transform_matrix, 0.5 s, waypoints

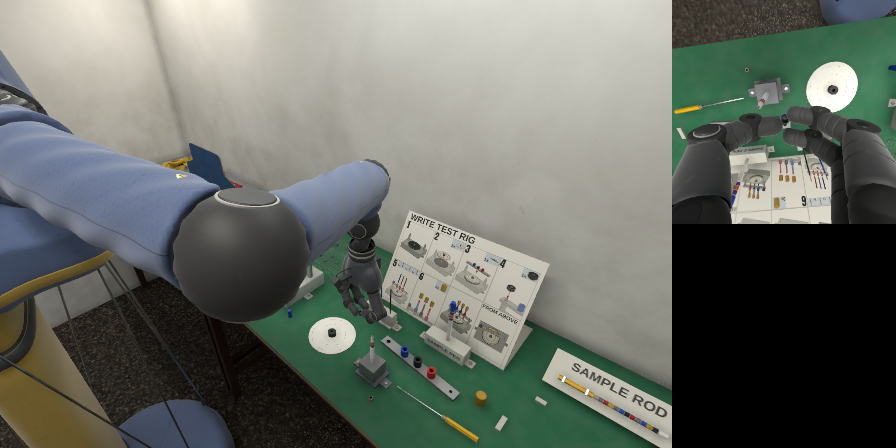R 601 -530 987, 0 1 -100, 4 100 1, 2, tips 0 -13 158, 15 12 160, -15 10 160. Base. Camera 183 -1046 1653, 48 70 -52, 80 -59 -5
matrix: -0.999 0.044 -0.004 0.601 0.044 0.999 0.005 -0.530 0.004 0.005 -1.000 0.987; gripper: 0.002; thumb: 0.000 -0.013 0.158; index: 0.015 0.012 0.160; middle: -0.015 0.010 0.160
base: 0.000 0.000 0.000

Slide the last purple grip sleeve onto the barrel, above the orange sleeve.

matrix: -0.991 -0.134 -0.002 0.603 -0.134 0.991 -0.004 -0.570 0.002 -0.003 -1.000 0.977; gripper: 0.000; index: 0.015 0.011 0.160; middle: -0.015 0.009 0.160
